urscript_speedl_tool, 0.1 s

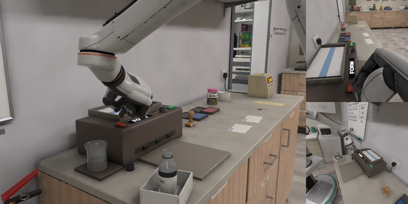R -101 219 839, -30 82 48, 84 -1 54, 0, tips 30 63 114, 24 68 177, 9 62 106, -14 57 94, -31 55 85. Camera 394, 0 21 98, 100 2 0

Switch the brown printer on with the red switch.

speedl(in_tool([0.072, 0.012, -0.198, 0.00, 0.00, 0.00]), a=5)
rq_move(255)
set_thumb([0.000, 0.000, 0.000])
set_index([0.000, 0.000, 0.000])
set_middle([0.000, 0.000, 0.000])
set_ring([0.000, 0.000, 0.000])
set_little([0.000, 0.000, 0.000])
